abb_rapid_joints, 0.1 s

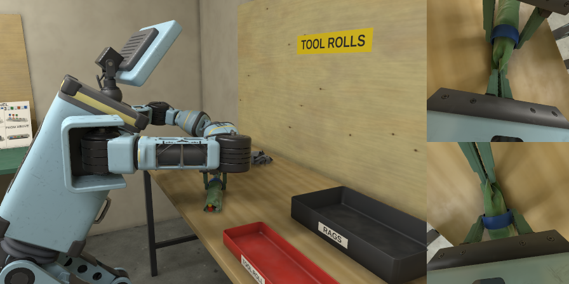R joints 119 23 -94 105 82 -74 20, 483 -14 31, 10 20 -98, 89 -46 0, 57. L joints 120 30 -101 84 125 -65 -75, 521 60 28, -27 -51 -82, -89 46 0, 3. Torso joints 344. Base. Camera 11 -1136 501, 37 90 -24, 92 -39 -2
T_ROB_R: MoveAbsJ [118.5,23.1,-93.8,105.3,81.9,-73.9,20.3], vmax, fine, tool0;
T_ROB_R: g_MoveTo 57.1;
T_ROB_L: MoveAbsJ [120.1,30.0,-101.4,84.4,124.8,-64.8,-74.6], vmax, fine, tool0;
T_ROB_L: g_MoveTo 3.3;
Set_torso [344.1];
Set_base [0.0,0.0,0.0];

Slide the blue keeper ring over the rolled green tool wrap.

T_ROB_R: g_MoveTo 51.8;
T_ROB_L: MoveAbsJ [120.0,30.5,-101.2,84.1,124.9,-65.3,-75.1], vmax, fine, tool0;
T_ROB_L: g_MoveTo 3.5;
Set_base [-0.1,0.2,0.0];
